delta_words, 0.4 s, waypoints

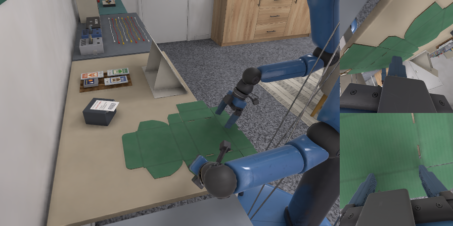R 233 657 863, -44 89 -10, -24 -1 97, 94. L 87 595 522, -10 65 75, -74 -55 38, 0. Base. Camera 1492, -1 58 81, 100 1 0

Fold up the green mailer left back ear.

R right 11 down 22 near 8 ccw 1 tipright 1 L left 28 up 3 tipaway 22 ccw 17 tipright 17 open 1 B500500500
